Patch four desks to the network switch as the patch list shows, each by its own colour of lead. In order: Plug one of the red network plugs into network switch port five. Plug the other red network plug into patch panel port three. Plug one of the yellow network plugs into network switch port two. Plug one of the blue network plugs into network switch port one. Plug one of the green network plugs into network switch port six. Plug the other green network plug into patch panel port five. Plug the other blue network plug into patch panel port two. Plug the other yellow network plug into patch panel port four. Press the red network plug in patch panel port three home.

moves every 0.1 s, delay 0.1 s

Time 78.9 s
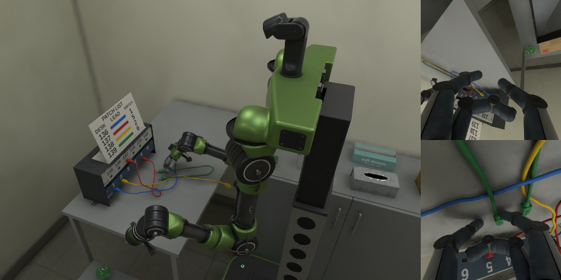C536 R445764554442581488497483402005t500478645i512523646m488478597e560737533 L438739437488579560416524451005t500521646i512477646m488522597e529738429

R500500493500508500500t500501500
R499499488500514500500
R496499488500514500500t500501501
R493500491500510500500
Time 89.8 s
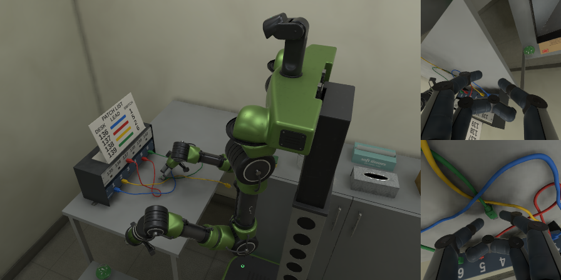C536 R445763540446584505467484407004t500479646i512523647m488478597e552736529 L438739437488579560416524451005t500521646i512477646m488522597e529738429

hold
hold
R502501500
Rt500499500
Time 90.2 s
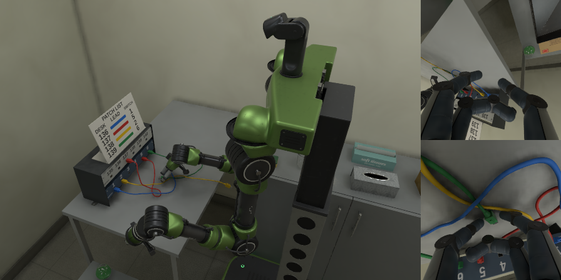C536 R445764539446584505466484407004t500480646i512523647m488478597e553736529 L438739437488579560416524451005t500521646i512477646m488522597e529738429

hold
Ri500488500
Rt500505500i500480493
Rt500519496i500480492
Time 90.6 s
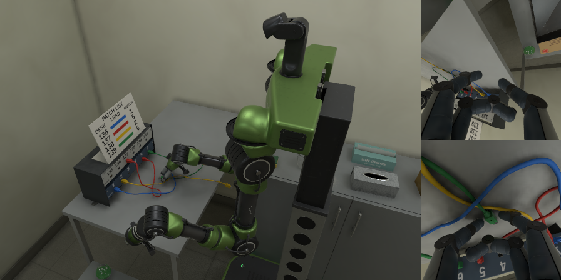C536 R445764539446584505466484407002t500479645i512519647m488478597e553736529 L438739437488579560416524451005t500521646i512477646m488522597e529738429

Ri500481491
Ri500482490
Ri500481490
hold
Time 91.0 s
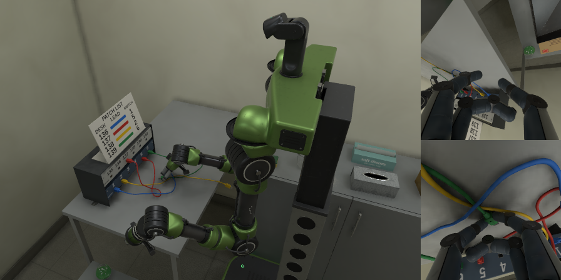C536 R445765539446584505466484407000t500487646i512511643m488478597e553736529 L438739437488579560416524451005t500521646i512477646m488522597e529738429

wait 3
Rt500514495
Rt500521490
hold
hold
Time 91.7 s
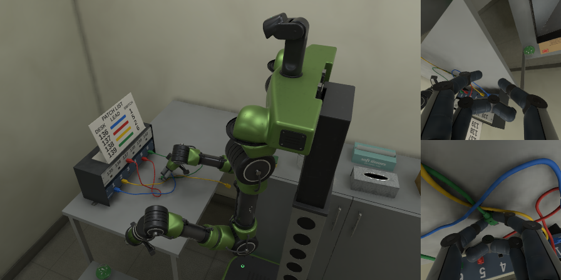C536 R445765539446584505466484407000t500487646i512511643m488478597e553736529 L438739437488579560416524451005t500521646i512477646m488522597e529738429

Rt500519491i500479489
Rt500518492
hold
hold
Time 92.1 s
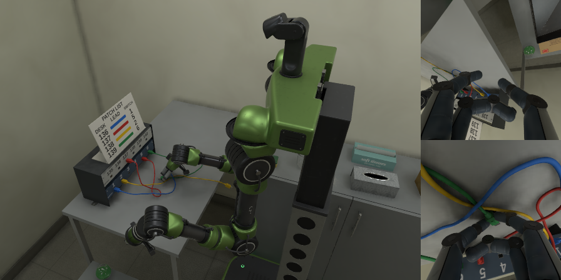C536 R445765539446584505466484407000t500490645i512513644m488478597e553736529 L438739437488579560416524451005t500521646i512477646m488522597e529738429

hold
R501498500 L501498500
R501492500e500493500 L501493500e500493500
R501484500e500485500 L501484500e500485500
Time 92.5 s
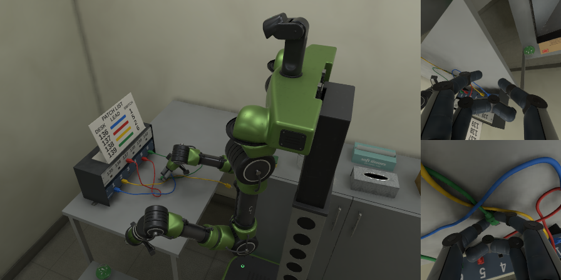C536 R445764539446584505466484407000t500490645i512513644m488478597e553736529 L438739437488579560416524451005t500521646i512477646m488522597e529738429

R501475500e500477500 L501475500e499477500
R501469500e499473500 L502468501e497474499
R501468500e499473500 L502467501e497473499
R501468501e499473500 L501468501e497473499
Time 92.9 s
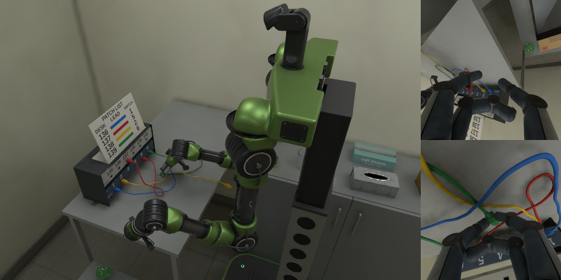C536 R445756539446584505466484407000t500490645i512513644m488478597e553730529 L438731437488579560416524451005t500521646i512477646m488522597e529732429

R501471501e499473500 L501471500e498473500
R501472501e500473500 L501473500e499473500
R501473500e500473500 L501473500e500473500
R501473500e500473500 L501473500e500473500
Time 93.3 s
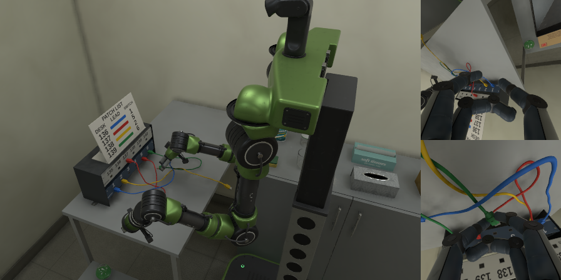C536 R445746539446584505466484407000t500490645i512513644m488478597e553721529 L438721437488579560416524451005t500521646i512477646m488522597e528723429

R501473500e500473500 L501473500e500473500
R501474500e500473500 L501474500e501473500
R501478500e501473500 L502478500e503473501
R501485500e502480500 L502485500e504480501
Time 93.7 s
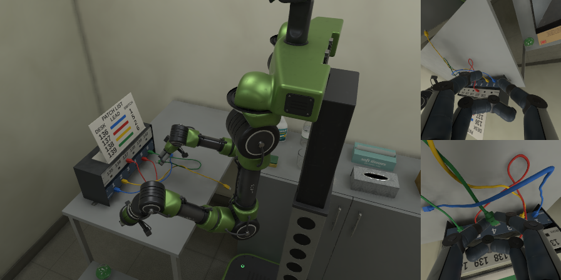C536 R445738539446584505466484407000t500490645i512513644m488478597e553712529 L438712436488579560416524451005t500521646i512477646m488522597e528714429

hold
hold
hold
hold
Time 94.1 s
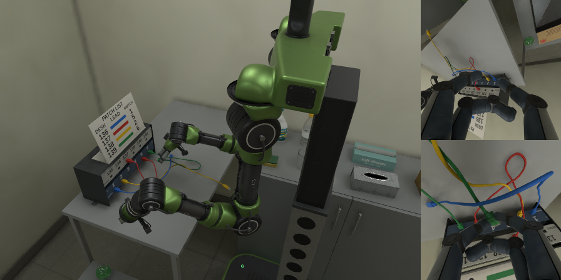C536 R445735539446584505466484407000t500490645i512513644m488478597e553706529 L438710436488579560416524451005t500521646i512477646m488522597e529709429

R496497509500507500500
R491496517499515500500
R485494525498523500500
R480494530497528500500 L501499501
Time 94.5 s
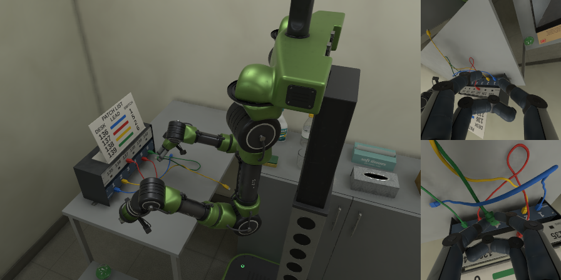C536 R443735542447584510458483411000t500490645i512513644m488478597e551706529 L438710436488579560416524451005t500521646i512477646m488522597e529709429

R475493533497530500500
R471493534498528500500
R471495529499520500500
R474498522499511500500
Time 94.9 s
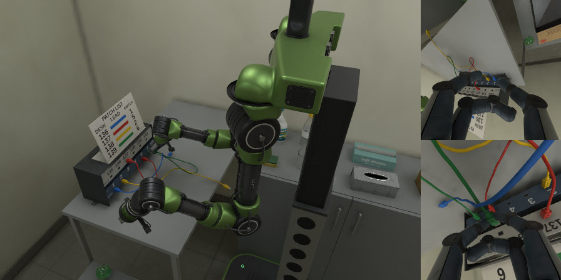C536 R435733553452584524431481430000t500490645i512513644m488478597e536701530 L438710437488579560416524451005t500521646i512477646m488522597e529709429

R483499513
R492499506
R499499501500500500500
R501499500
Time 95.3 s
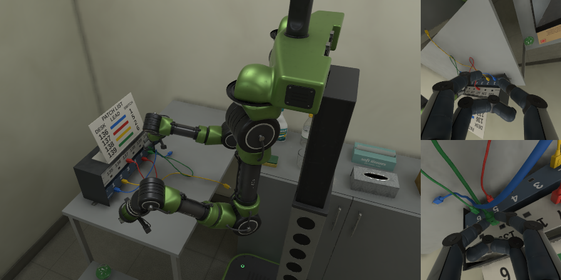C536 R429733558454585527427481435000t500490645i512513644m488478597e527696531 L438710437488579560416524451005t500521646i512477646m488522597e529709429

hold
hold
hold
hold
R496499502500498498500
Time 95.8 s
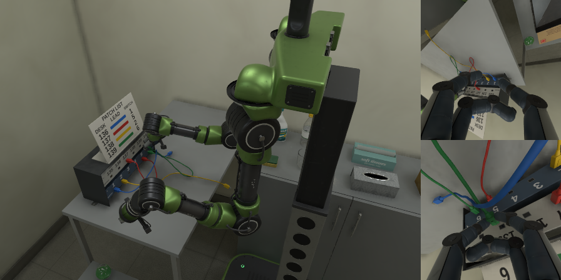C536 R429733558454585527427481435000t500490645i512513644m488478597e527696531 L438710437488579560416524451005t500521646i512477646m488522597e529709429

R491498504500497497500
R488498506500497497500
R488499506500498498500
R490499505
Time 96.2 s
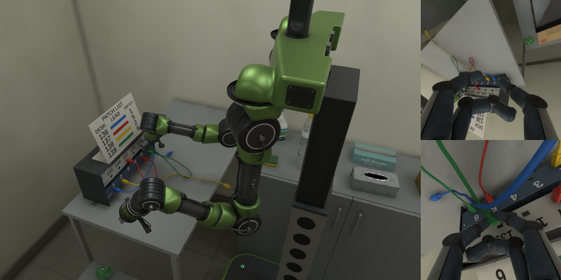C536 R426733559456586525428483433000t500490645i512513644m488478597e524695532 L438710437488579560416524451005t500521646i512477646m488522597e529709429

R493499504
R496499503
hold
R500499501
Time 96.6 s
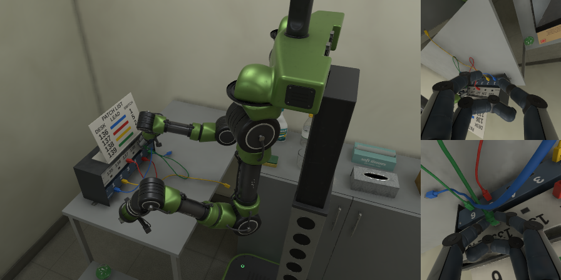C536 R423733560456586525428483432000t500490645i512513644m488478597e521692532 L438710437488579560416524451005t500521646i512477646m488522597e529709429

hold
hold
R497499502
R494499503
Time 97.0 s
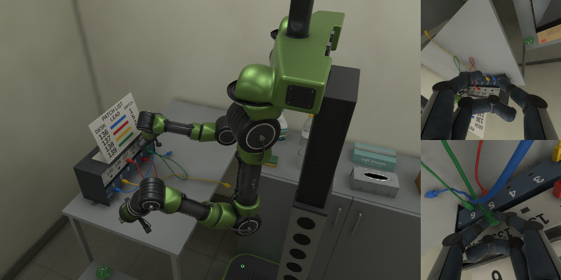C536 R423733560456586525428483432000t500490645i512513644m488478597e521692532 L438710437488579560416524451005t500521646i512477646m488522597e529709429

R492499504
R490499505
R490499505
R490499505
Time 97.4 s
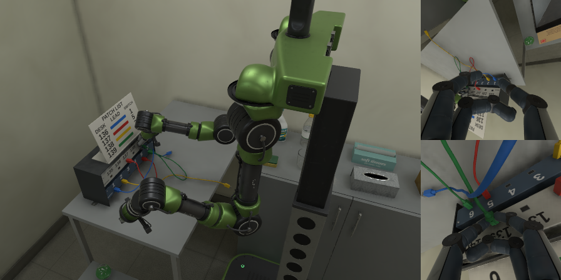C536 R421733561457587525428484432000t500490645i512513643m488478597e519691533 L438710436488579560416524451005t500521646i512477646m488522597e529709429

R490499505
R493499504
R500498501
R505498499
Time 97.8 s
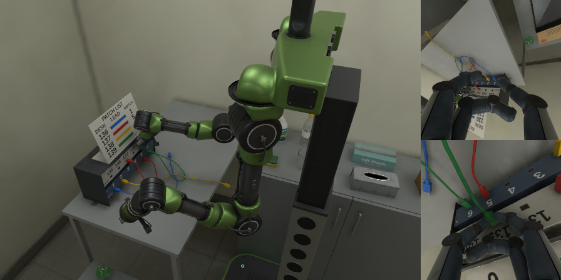C536 R420733561457587525428484432000t500490645i512512643m488478597e517690533 L438710436488579560416524451005t500521646i512477646m488522597e529709429

R505499499
hold
R504498499
hold
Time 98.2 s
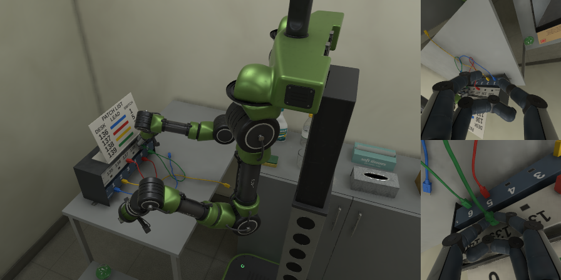C536 R421733561456586525429483432000t500490645i512513644m488478597e519691533 L437710437488579560416524451005t500521646i512477646m488522597e529709429

hold
hold
Rt500486500i500510499
Rt500488498i500509498
Rt500490496
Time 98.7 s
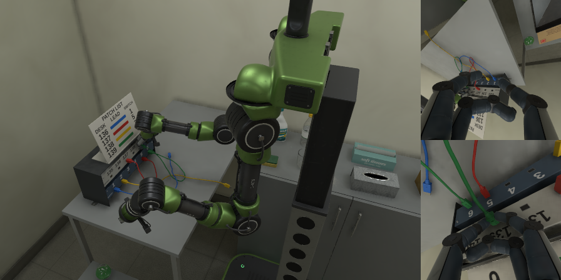C536 R421733561456586525429483432000t500489645i512514644m488478597e519691533 L437710437488579560416524451005t500521646i512477646m488522597e529709429

Rt500491499i500511500
Rt500498502i500505503
Rt500500503i500501504
hold
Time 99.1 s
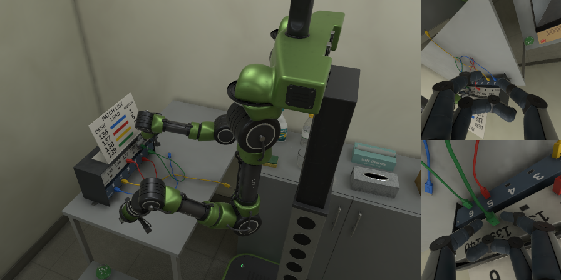C536 R421732561456586525428483432008t500477643i512525643m488478597e519691533 L438710436488579560416524451005t500521646i512477646m488522597e530709429

Rt500502501i500497502
hold
hold
hold
hold
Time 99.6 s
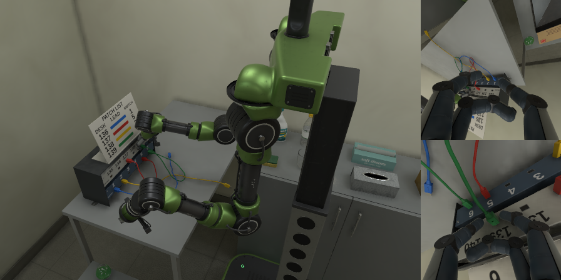C536 R421733561456586525428483432005t500479646i512523646m488478597e519691533 L438710437488579560416524451005t500521646i512477646m488522597e529709429

R514492498500499500500 L502504515
R529484496499497500500 L503508532
R548478502499491499500 L505512551499501501500
R561477512498485498500 L506513562
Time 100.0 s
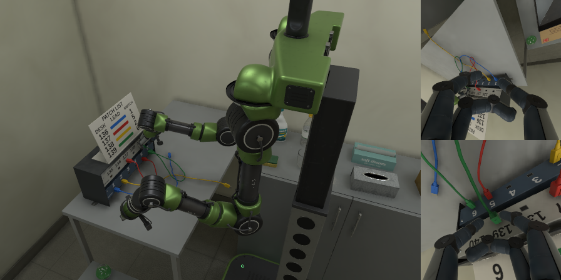C536 R426730560456586524430483431005t500479646i512523646m488478597e522693532 L438712442488579560416525451005t500521646i512477646m488522597e531709430

R568479523498480498500 L507513569
R570482530497476499500 L506511572499500501500
R569484533497474500500 L506508573499500501500
R569485535498474501500 L506505573499501502500
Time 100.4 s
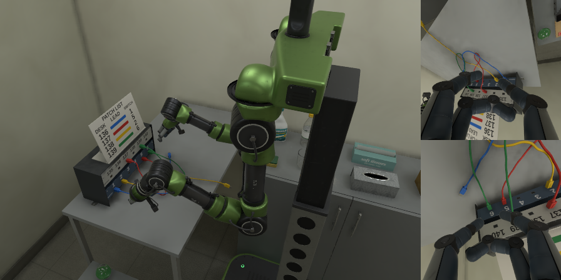C536 R448723567453588510448482417005t500479646i512523646m488478597e541703535 L440716465488580559416523451005t500521646i512477646m488522597e537709429

R568484534498474502500 L506503573
R569484534499474503500 L506503573
R568484533499474504500 L506503573500501501500
R568485533499474506500 L507503573
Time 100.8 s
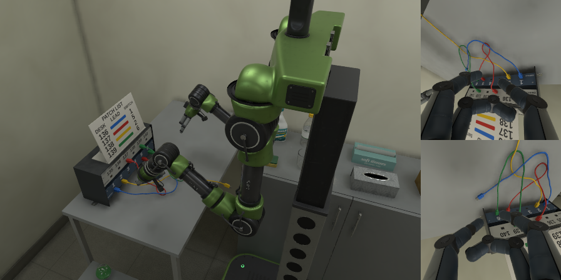C536 R471718577450586493476478406005t500479646i512523646m488478597e561708536 L442718490487580558415521452005t500521646i512477646m488522597e533709429

R568485533499475507500 L507502572499501501500
R567485533499475508500 L506503572
R563486531499477508500 L506503572
R555488527500480508500 L506503573500501501500
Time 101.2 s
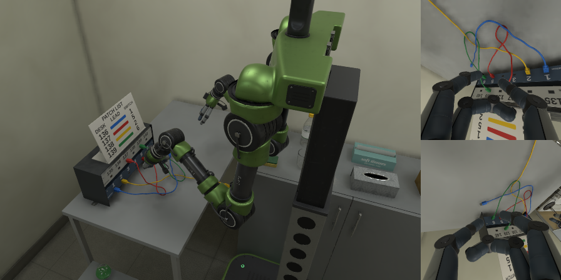C536 R493713588448582476506475403005t500479646i512523646m488478597e573709532 L444719514487581557414520452005t500521646i512477646m488522597e524709436

R538492517500487505500 L506502573
R520495508500493503500 L506503572499501501500
L507505571
L506509570499501501500
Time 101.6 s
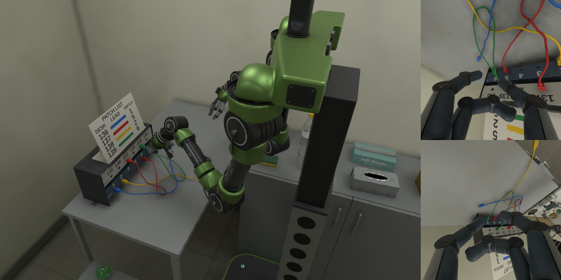C536 R505710594447579468522476406005t500479646i512523646m488478597e574709532 L446721539486581556414519453005t500521646i512477646m488522597e516706449

L505519566
L504530561
L502542554500500501500
L501550548
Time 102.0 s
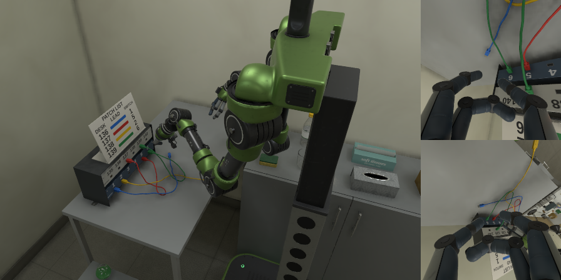C536 R505710594447579467522476406005t500479646i512523646m488478597e574709532 L448728562486582556413517453005t500521646i512477646m488522597e511701464

L500556543500501501500
L500558538
L500555529
L500547519
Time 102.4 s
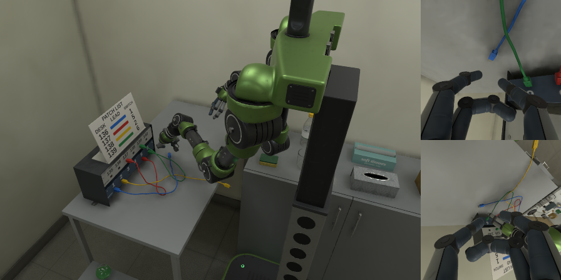C536 R505710594447579467522476406005t500479646i512523646m488478597e574709532 L448747577486582555413516454005t500521646i512477646m488522597e509695475

L501531508
hold
L500505498
R501499498 L500500498
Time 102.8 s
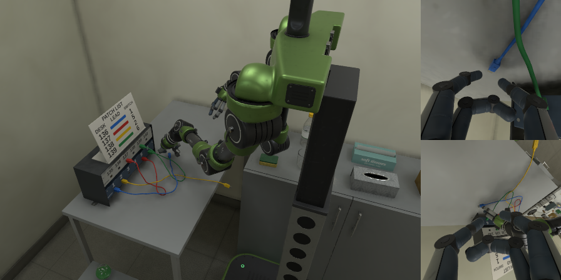C536 R505710594447579467522476406005t500479646i512523646m488478597e574709532 L448757581486582556413516454005t500521646i512477646m488522597e507690481

hold
hold
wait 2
R500499498 L499499498
hold
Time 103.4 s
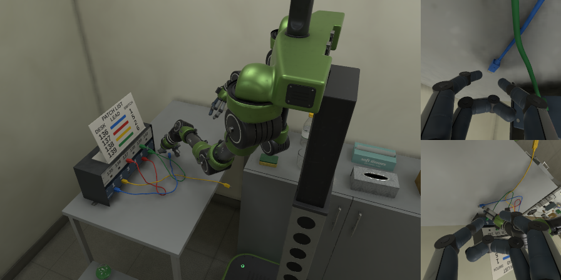C536 R505710594447579467522476406005t500479646i512523646m488478597e574709532 L448757581486582556413516454005t500521646i512477646m488522597e507690481

hold
R501500498
hold
hold
hold
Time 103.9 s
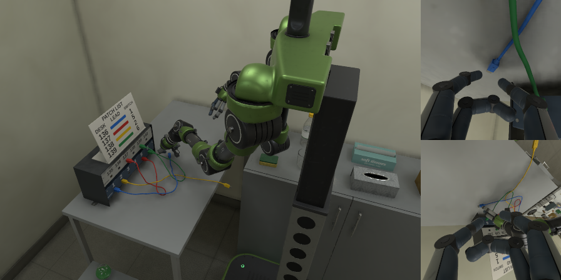C536 R505711594447579467522476406005t500479646i512523646m488478597e574709531 L448757581486582556413516454005t500521646i512477646m488522597e507690481

L501508500
L502516500
L502521501
L501519500
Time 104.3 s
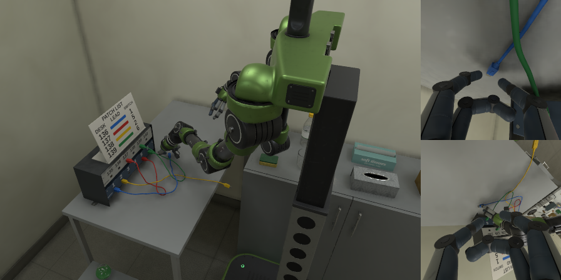C536 R505711594447579467522476406005t500479646i512523646m488478597e574709531 L448760581486582556413516454005t500521646i512477646m488522597e506689482

L501513499
hold
hold
hold
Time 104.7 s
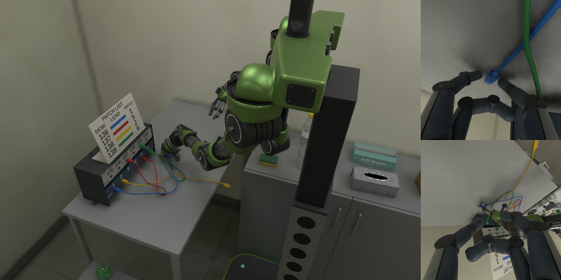C536 R505711594447579467522476406005t500479646i512523646m488478597e574709531 L448764582486582556413516454004t500521646i512477646m488522597e505687484

hold
R500499499 Li500513499
Lt500493500i500520493
Lt500481496i500520492
Lt500481496i500519491
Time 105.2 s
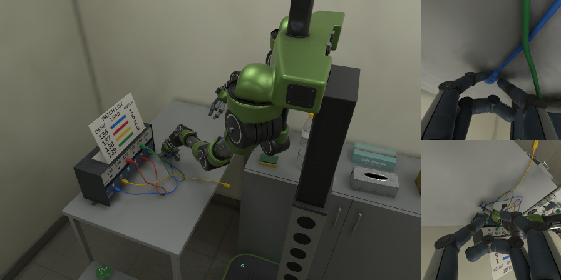C536 R505711594447579467522476406005t500479646i512523646m488478597e574709532 L448764582485582555413516454000t500518646i512490643m488522597e505687484

Li500518490
Li500519490
hold
hold
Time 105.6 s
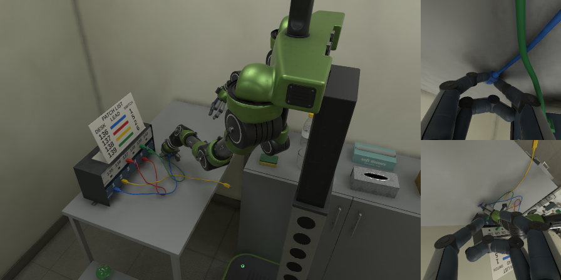C536 R505710594447579467522476406005t500479646i512523646m488478597e574709532 L448764582486582556413516454000t500513646i512489643m488522597e505687484

hold
Lt500480491i500518490
Lt500479490
hold
Li500521489
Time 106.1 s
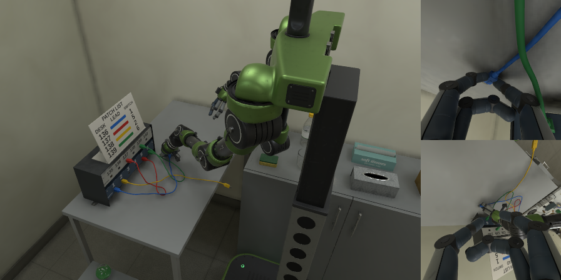C536 R505710594447579467522476406005t500479646i512523646m488478597e574709532 L448764582486582556413516454000t500511645i512488643m488522597e505687484

Lt500483492
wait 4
L502484497499495498500
L504468494499489497500
L509453490500484497500
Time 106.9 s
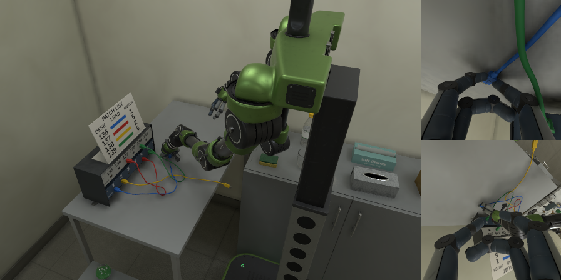C536 R505711594447579467522476406005t500479646i512523646m488478597e574709532 L448764581486582555414517453000t500510645i512487643m488522597e506688484

L514449484500482497500
L518450476500482498500
L519454469500482498500
L515462460500483499500
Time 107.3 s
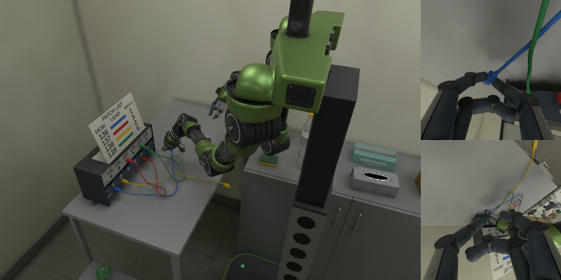C536 R505710594447578467522476406005t500479646i512523646m488478597e574709532 L451748577478583551425519437000t500510645i512487643m488522597e510692479

L511470452500484500500
L504478446499485500500
L500483443499486500500
L494487442500487500500
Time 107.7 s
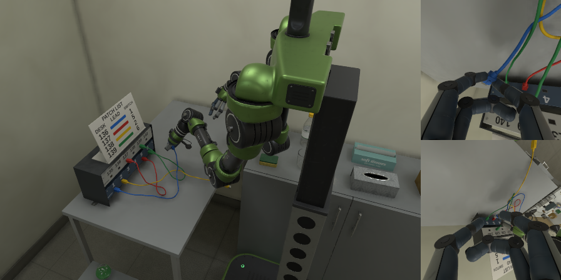C536 R505711594447578467522476406005t500479646i512523646m488478597e574709532 L455737563469583546438520424000t500510645i512487643m488522597e515698470

L489490442500487500500
L483493443500488500500
L479494445499488500500
L475496446499487500500
